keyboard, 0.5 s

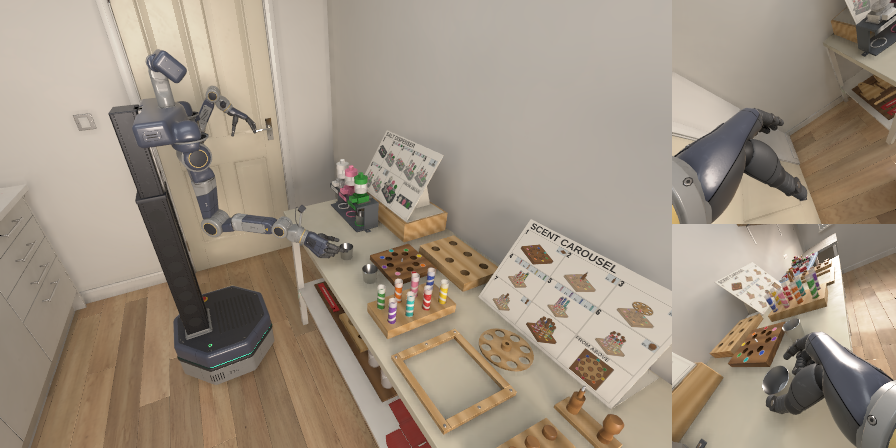R -11 737 1077, 83 42 37, 40 1 -91, 43, tips 15 7 124, 15 86 126, 6 43 74, -10 40 66, -22 39 59. L -517 478 1800, 0 100 0, -91 0 -41, 96, tips 15 12 123, 21 -106 124, 4 -106 125, -13 -107 122, -28 -104 102. Base. Camera 803, -2 51 86, 100 4 0

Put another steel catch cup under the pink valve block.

R> d15 f21 w7
